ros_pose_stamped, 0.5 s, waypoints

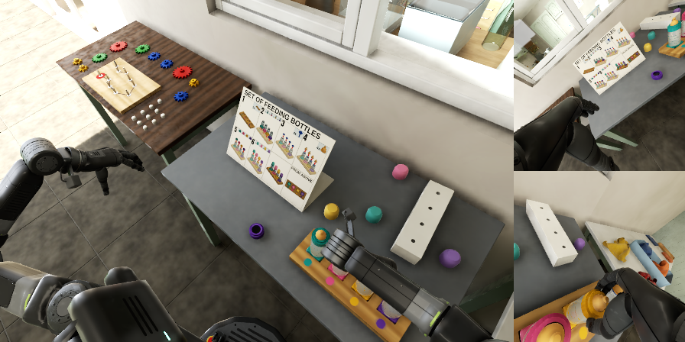R 408 -300 148, 0 0 -100, 29 -96 1, 45, tips 14 14 124, 23 74 126, 6 73 125, -10 43 56, -22 42 51. L 329 433 293, 0 -1 -100, -94 34 0, 96, tips 15 12 123, 21 -106 124, 4 -106 125, -13 -107 122, -28 -104 102. Base. Camera 97 -199 974, 49 33 -81, 45 -89 -10
right_pose: {position: {x: 0.4079, y: -0.3004, z: 0.1478}, orientation: {x: 0.989, y: 0.146, z: 0.002, w: 0.003}}
right_gripper: {position: 0.0445}
right_thumb: {thumb_x: 0.0144, thumb_y: 0.0143, thumb_z: 0.1243}
right_index: {index_x: 0.0234, index_y: 0.0743, index_z: 0.1256}
right_middle: {middle_x: 0.0059, middle_y: 0.0734, middle_z: 0.1252}
right_ring: {ring_x: -0.0104, ring_y: 0.0429, ring_z: 0.0557}
right_little: {little_x: -0.0221, little_y: 0.0422, little_z: 0.0510}
left_pose: {position: {x: 0.3291, y: 0.4333, z: 0.2935}, orientation: {x: 0.575, y: -0.818, z: 0.003, w: 0.001}}
left_gripper: {position: 0.0960}
left_thumb: {thumb_x: 0.0151, thumb_y: 0.0120, thumb_z: 0.1231}
left_index: {index_x: 0.0211, index_y: -0.1057, index_z: 0.1242}
left_middle: {middle_x: 0.0040, middle_y: -0.1062, middle_z: 0.1253}
left_ring: {ring_x: -0.0125, ring_y: -0.1069, ring_z: 0.1215}
left_little: {little_x: -0.0281, little_y: -0.1044, little_z: 0.1022}
base: {forward: 0.0000, left: 0.0000, turn_left: 0.000}

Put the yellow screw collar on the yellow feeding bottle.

right_pose: {position: {x: 0.4090, y: -0.2996, z: 0.1451}, orientation: {x: 0.966, y: 0.260, z: -0.003, w: 0.001}}
right_gripper: {position: 0.0481}
right_thumb: {thumb_x: 0.0144, thumb_y: 0.0131, thumb_z: 0.1244}
right_index: {index_x: 0.0233, index_y: 0.0767, index_z: 0.1256}
right_middle: {middle_x: 0.0058, middle_y: 0.0758, middle_z: 0.1254}
right_ring: {ring_x: -0.0106, ring_y: 0.0432, ring_z: 0.0554}
right_little: {little_x: -0.0215, little_y: 0.0413, little_z: 0.0507}
left_pose: {position: {x: 0.3294, y: 0.4336, z: 0.2933}, orientation: {x: 0.575, y: -0.818, z: 0.003, w: 0.001}}
base: {forward: 0.0003, left: 0.0001, turn_left: 0.000}
